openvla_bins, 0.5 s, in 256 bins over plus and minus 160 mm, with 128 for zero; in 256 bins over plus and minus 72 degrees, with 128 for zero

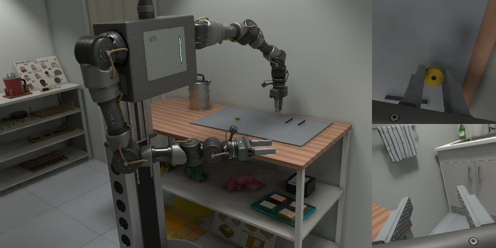R 303 82 1292, 100 -6 -5, -3 32 -95, 64. L 512 -83 1983, 7 95 31, 71 -27 65, 24. Base. Camera 1438, -7 -95 -32

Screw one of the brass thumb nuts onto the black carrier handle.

128 128 128 128 128 128 148 128 128 128 128 128 128 26 22 124 136
